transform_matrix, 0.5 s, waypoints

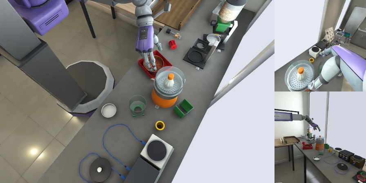R 79 -709 334, 11 -43 -90, -96 -26 0, 93, tips 15 -10 122, 24 103 119, 7 105 123, -9 31 78, -18 32 70. Base. Camera -296 -878 849, 35 26 -90, 56 -83 -2
matrix: 0.239 -0.964 0.114 0.079 -0.863 -0.265 -0.430 -0.709 0.445 0.005 -0.896 0.334; gripper: 0.093; thumb: 0.015 -0.010 0.122; index: 0.024 0.103 0.119; middle: 0.007 0.105 0.123; ring: -0.009 0.031 0.078; little: -0.018 0.032 0.070
base: 0.000 0.000 0.000

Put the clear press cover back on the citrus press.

done
